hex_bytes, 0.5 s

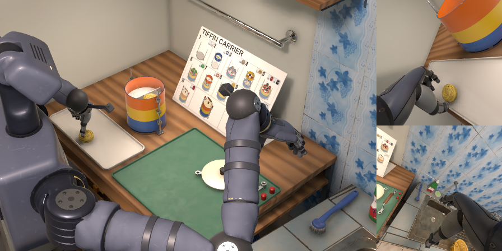R 193 940 1050, 0 100 0, 88 0 47, 96, tips 15 -12 123, 21 106 124, 4 106 125, -13 107 122, -28 104 102. L -370 1268 1572, -17 99 3, -4 3 -100, 36, tips 15 -12 124, 15 -82 125, 6 -44 74, -10 -40 66, -21 -39 59. Base. Camera 1332, -1 63 78, 100 1 0

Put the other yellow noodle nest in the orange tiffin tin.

80080080080080080000080080080080080080080080080080080080080080080080A7FF85C7F67F17F397680D81A8008007E7800800800800800800800800800800800800800
